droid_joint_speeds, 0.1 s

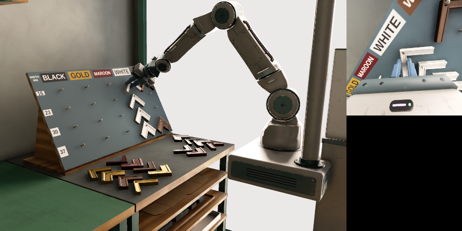R joints -14 30 -15 99 -30 -11 -99, 771 38 277, 87 5 -49, -31 -72 -62, 15. Torso joints 509. Camera -277 1203 449, 55 -81 -20, -82 -57 1

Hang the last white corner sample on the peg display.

[0.06, 0.08, 0.05, -0.10, -0.03, 0.01, 0.03, 1.00, 0.000]
